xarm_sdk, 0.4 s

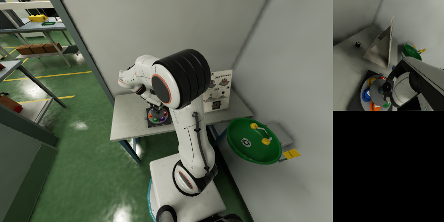R 507 56 109, 0 0 -100, -28 -96 0, 16, tips 15 40 176, 22 90 178, 9 64 89, -15 61 80, -31 59 72. Base. Head -16 52. Camera 13 136 717, 58 -17 -79, -28 -96 0
arm.set_servo_cartesian([507.3, 56.4, 109.0, -180.0, -0.1, -16.3])
arm.set_gripper_position(98)
arm.move_thumb(15.4, 40.3, 176.4)
arm.move_index(22.4, 90.3, 178.3)
arm.move_middle(9.2, 64.3, 88.5)
arm.move_ring(-14.7, 61.0, 79.6)
arm.move_little(-31.1, 59.5, 72.1)
base.move(0.0, 0.0, 0.0)
head.move(-16.4, 52.5)

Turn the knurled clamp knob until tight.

arm.set_servo_cartesian([506.6, 56.4, 109.0, -180.0, 0.0, -16.8])
arm.set_gripper_position(166)
arm.move_thumb(19.1, 30.8, 176.4)
arm.move_index(21.8, 100.8, 177.9)
arm.move_middle(9.2, 61.8, 93.0)
arm.move_ring(-14.7, 60.5, 83.1)
arm.move_little(-30.6, 57.0, 75.1)
base.move(-0.1, -0.2, 0.0)
